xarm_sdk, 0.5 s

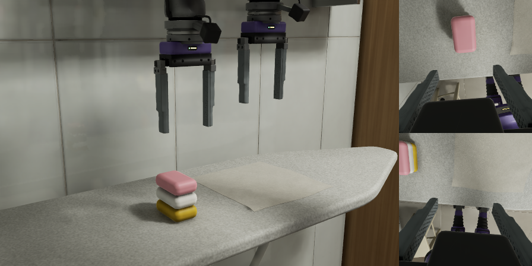R 406 78 1101, 0 0 -100, 0 -100 0, 80. L 410 250 1067, 0 0 -100, 0 -100 0, 80. Camera -185 638 1215, 80 -56 -23, -57 -82 0
right.set_servo_cartesian([406.3, 77.6, 1101.4, 180.0, 0.0, 0.0])
right.set_gripper_position(850)
left.set_servo_cartesian([410.2, 250.2, 1067.0, -180.0, 0.2, 0.2])
left.set_gripper_position(850)

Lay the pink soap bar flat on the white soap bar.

finish()
